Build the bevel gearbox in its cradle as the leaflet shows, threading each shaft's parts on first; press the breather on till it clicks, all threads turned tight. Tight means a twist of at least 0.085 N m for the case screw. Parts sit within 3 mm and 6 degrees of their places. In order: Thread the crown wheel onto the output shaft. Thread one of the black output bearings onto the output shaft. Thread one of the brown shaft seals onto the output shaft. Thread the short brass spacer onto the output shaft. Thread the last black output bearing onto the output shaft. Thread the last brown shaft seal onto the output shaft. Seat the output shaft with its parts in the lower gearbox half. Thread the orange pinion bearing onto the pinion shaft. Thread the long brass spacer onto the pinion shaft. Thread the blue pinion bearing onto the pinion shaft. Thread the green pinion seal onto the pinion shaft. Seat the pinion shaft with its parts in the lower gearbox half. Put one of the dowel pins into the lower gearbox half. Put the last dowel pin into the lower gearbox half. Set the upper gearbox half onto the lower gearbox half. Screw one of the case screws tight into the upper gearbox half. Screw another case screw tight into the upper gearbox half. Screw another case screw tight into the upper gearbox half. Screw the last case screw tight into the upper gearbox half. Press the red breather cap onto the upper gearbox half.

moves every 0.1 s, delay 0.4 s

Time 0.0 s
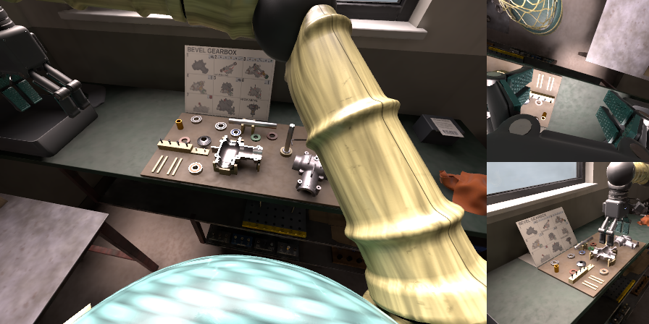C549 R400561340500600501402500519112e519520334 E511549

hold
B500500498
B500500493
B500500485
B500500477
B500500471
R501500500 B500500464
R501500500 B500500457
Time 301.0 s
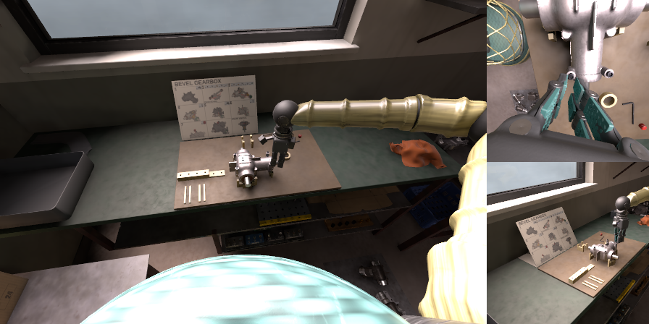C549 R536653383500600501518499598014e641567333 E498549

R515500491500512500500
R514500501500503500500
R506500510500488500500e503504498
R492500511500498500500
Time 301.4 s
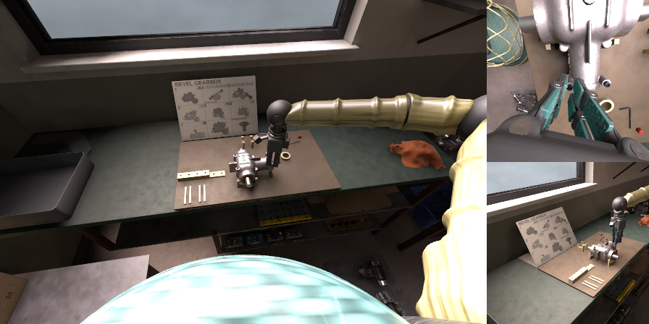C549 R532653383501600501519499598014e638567335 E498549

R484500508500513500500
R485500499500503500500
R493500494501488500500
R506500490501498500500
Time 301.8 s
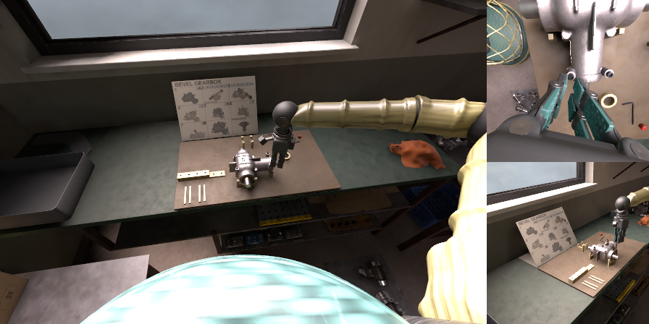C549 R536653383500600501518499598014e641568333 E498549

R514500491500513500500
R514500501500503500500
R506500510499488500500
R492500510499498500500e492502507
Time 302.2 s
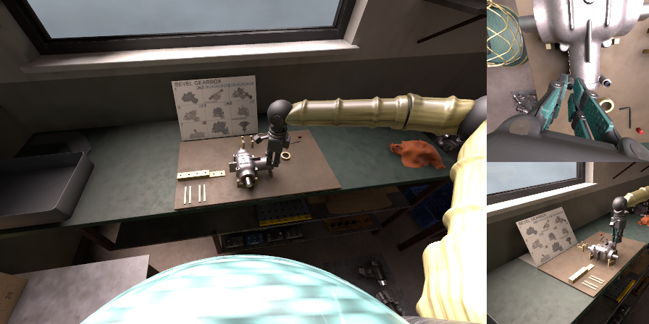C549 R532653383500600501519499598014e639567335 E498549

R484500508500512499500e486503512
R489500502501496500500e493501506
R499501500501473500500e501499499
R503501500500462500500
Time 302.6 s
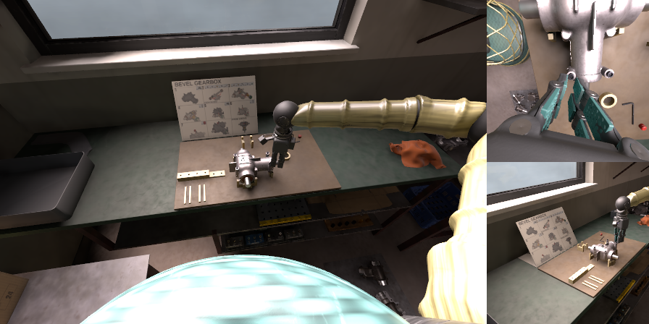C549 R536653384500600500518500598014e640567334 E498549

R501500502500462500500
R499500503500477500500
hold
R499500499500499500500
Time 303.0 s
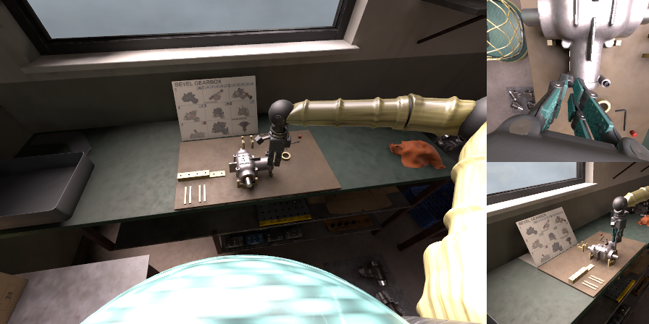C549 R534652385500600501507499600013e639567335 E498549

hold
hold
R501500501
R501500502500500500487
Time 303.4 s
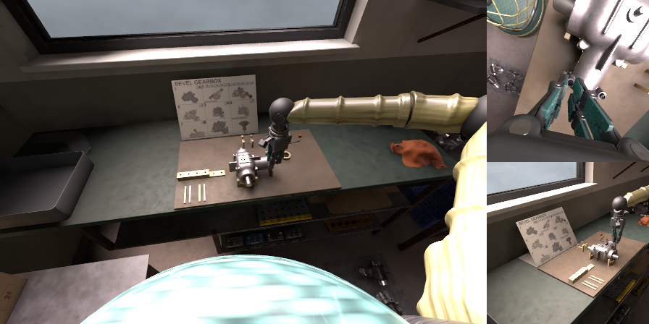C549 R534652385500600501472499596013e639566335 E498549

hold
hold
hold
hold
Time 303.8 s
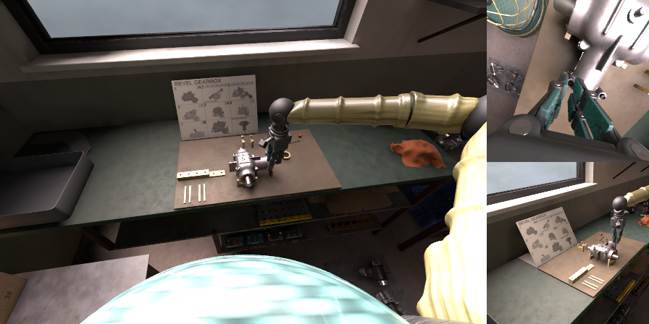C549 R534652385500600501471499596012e639566335 E498549

hold
R500500497500520500500e502502499
R500500496500536500500
R500500497500525500500
R500500499500508500500
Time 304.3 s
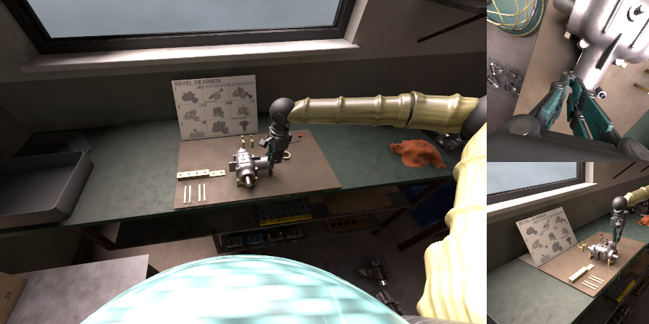C549 R534652386500600501471499596009e639566335 E498549

hold
hold
R499500498500520499500e499503501
R499500496500536499500
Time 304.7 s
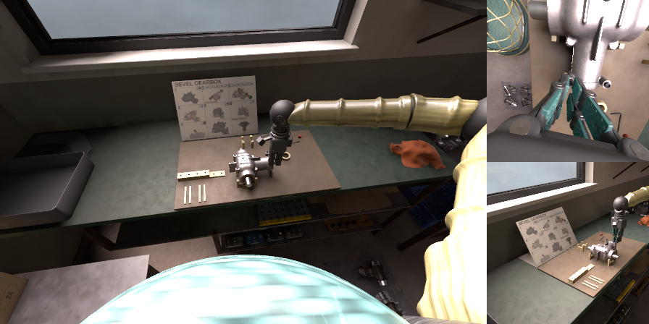C549 R534653385500600501505499600009e639567334 E498549

R499500497500525500500
R500500499500509500500
R500500500
hold
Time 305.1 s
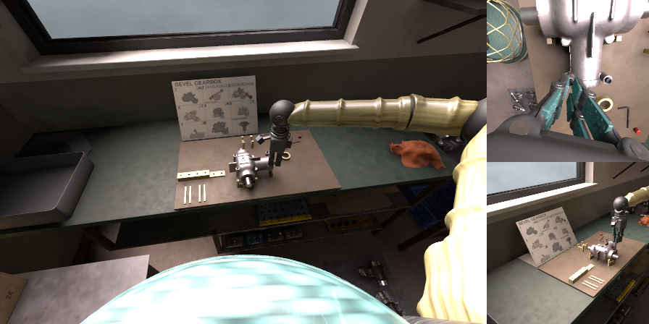C549 R534653384501600501526499597009e639567334 E498549

R500500500500503500500
R499500498500519500500
R498500497500533500500e500503500
R498500498500525500500
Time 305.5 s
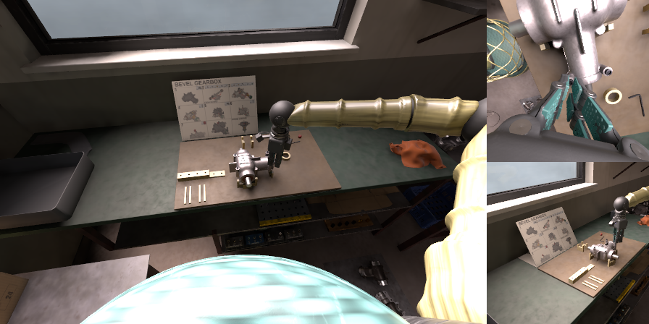C549 R534653383501600501540499592009e640567334 E498549

hold
hold
hold
R500500500500500500510
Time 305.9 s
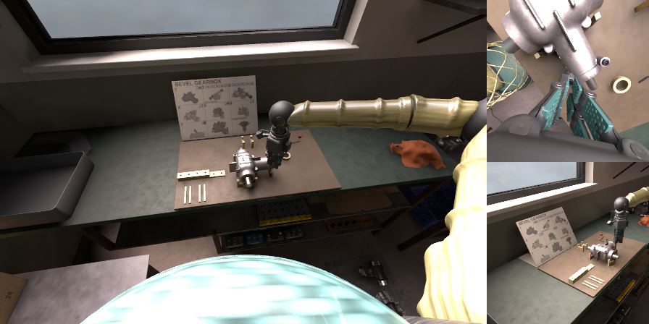C549 R533652382500600501566499575009e640567334 E498549

R500500500500500500507
hold
hold
R500500500500493500500
R501500502500479500500
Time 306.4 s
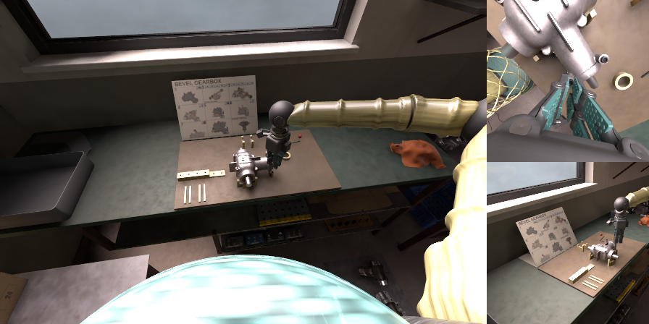C549 R533652382500600501568499573010e640568334 E498549

R502500504500469500500
R501500504500466500500
R498500502500471500497e497501502
R493500499500479500500
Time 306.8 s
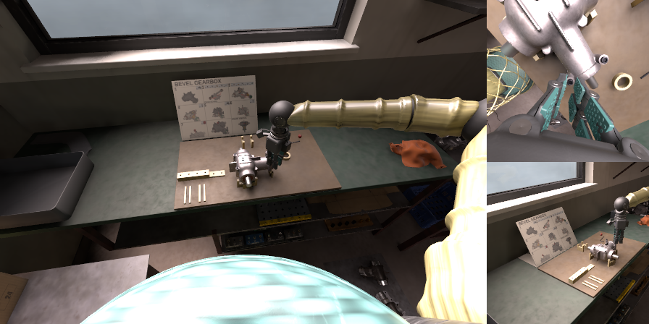C549 R533652383500600501562499579016e640567334 E498549

R498500495500494500500
R509500492500512500500
R514500496499511500500
R512500506499493500500
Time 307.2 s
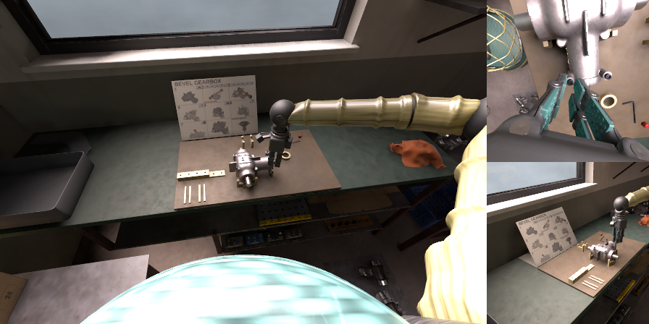C549 R534652384500600501524499597015e639567334 E498549

R500501511500491500500
R486501508500508499500e489503510
R482501503
R488502497500494500500
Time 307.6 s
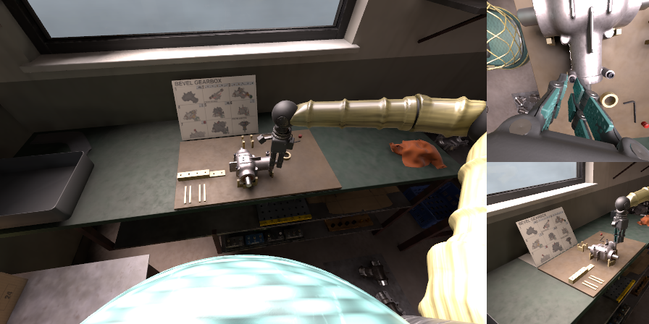C549 R536652382500600501527499596013e642566332 E498549

R499501492
R512500489501508500500
R516501495
R512501506500493500500
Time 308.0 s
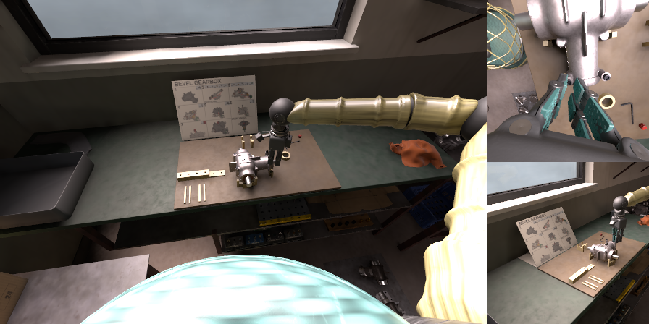C549 R533652385501600500526500596013e639567335 E498549

R500501511500491500500
R487500508500508500500e488502510
R483501503e488502510
R488502497500494500500e493502506
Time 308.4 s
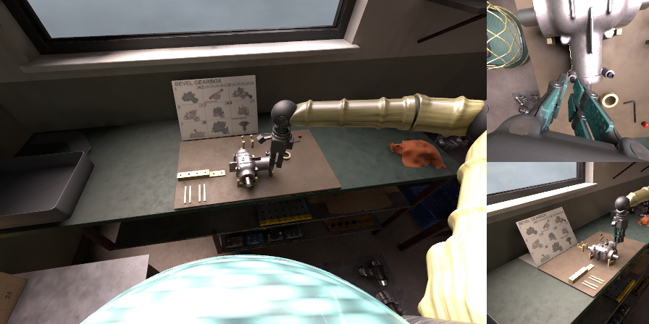C549 R536652382500600501527499596013e641566333 E498549

R499501492e503502498
R512500490501508500500e512501490
R516501494
R512501505500493500500
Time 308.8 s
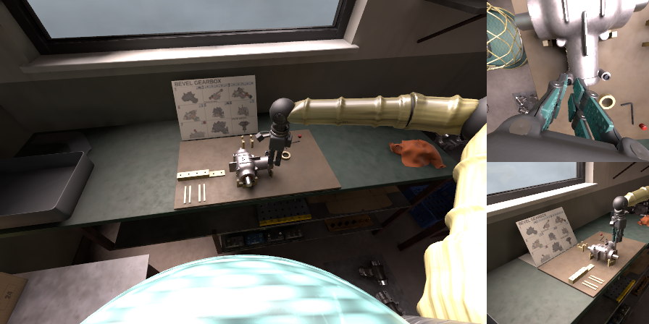C549 R533652385500600500526500596013e639566335 E498549

R500501511500491500500
R486500509500508500500
R485500504500507499500
R495502501501484499500
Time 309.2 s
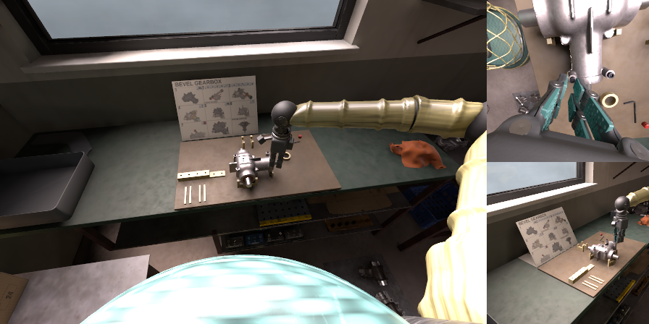C549 R537653383500600501525499597013e642568332 E498549

R502502501501466501500e502502498
R503501502500461501500
R500500502500470500500
R498500502500486500500
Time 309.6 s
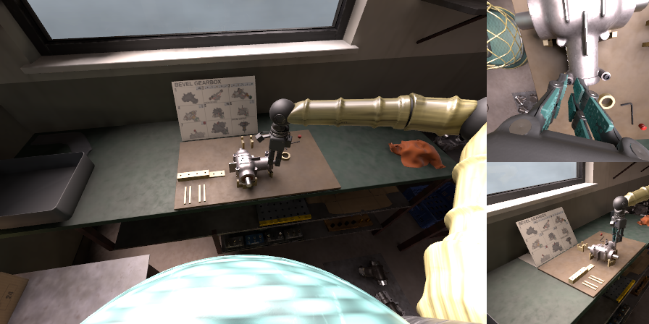C549 R534653385501600500524500597013e639567335 E498549

R498500500500496500500
hold
hold
hold
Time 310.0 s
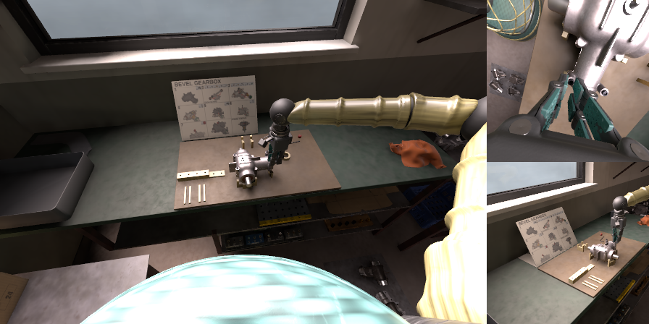C549 R534653386500600501475500597013e638567335 E498549

R500500500500501500487
hold
hold
hold
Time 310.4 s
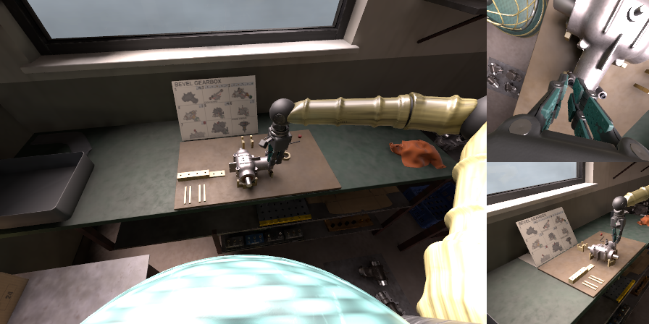C549 R534653386500600501471499596013e639567335 E498549

hold
hold
R500500499500509499500
R500500498500517499500e502503499
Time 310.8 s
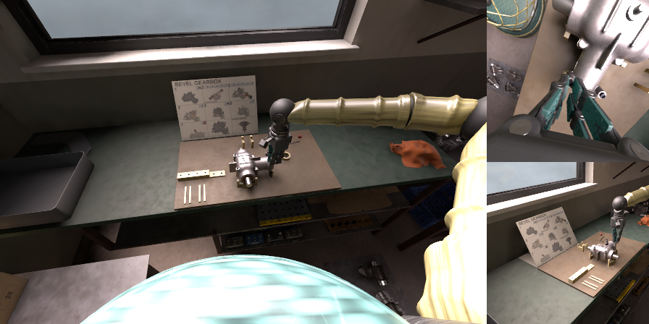C549 R534653386500600501472499596009e639567335 E498549

R500500498500513500500
hold
hold
R499500497500520500500
R499500495500536500500
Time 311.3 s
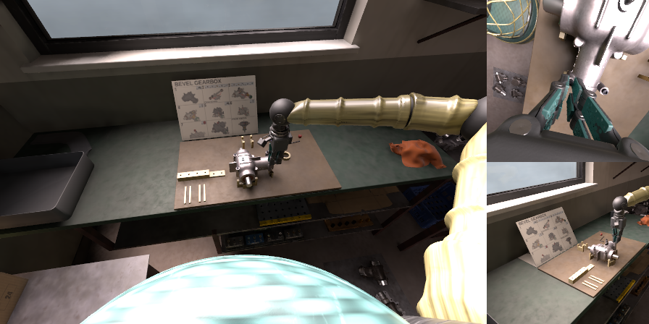C549 R534652385500600501486499599009e639567335 E498549

R499500497500525500500
R500501499500508500500
hold
hold
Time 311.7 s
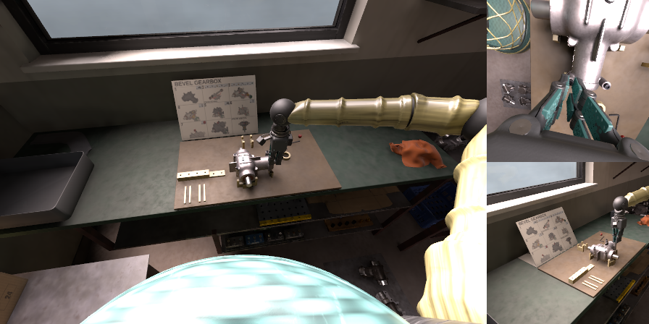C549 R534652384500600501509499600008e639567334 E498549

R499501498500519499500e499504501
R498501496500535499500
R498501497500526500500
hold
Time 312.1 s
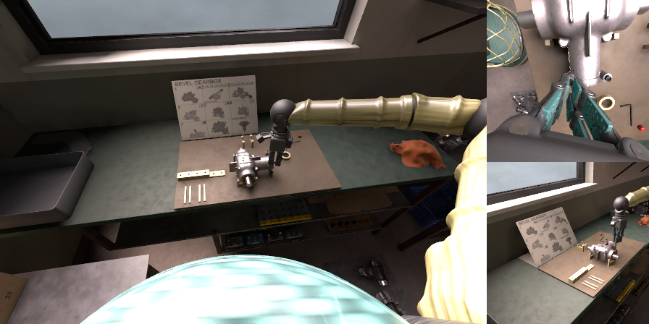C549 R534652384500600501523499597008e640566334 E498549

R500501500499502500500
hold
hold
R500501500500500500510
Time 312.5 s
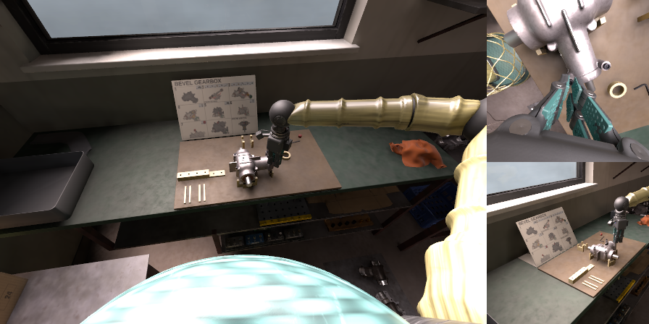C549 R533652383500600501554499584008e640567334 E498549

R500501500500500500507
hold
hold
hold
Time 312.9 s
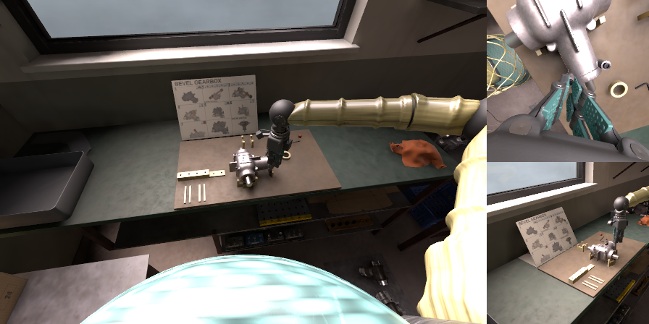C549 R533652383500600501555499584008e640567334 E498549

hold
R500494500
R502489503500498500500
R510491515500491500500
R519498528500484500508
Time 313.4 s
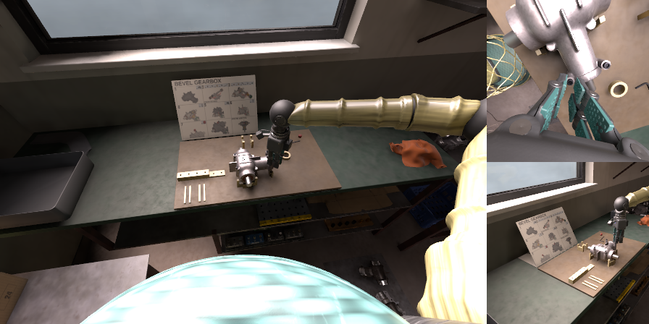C549 R534652383500600501555499584015e640567334 E498549

R527506538500479500500
R531512543500476500509e502509499
R532514545500474500500e500512501
R532514545500474500507
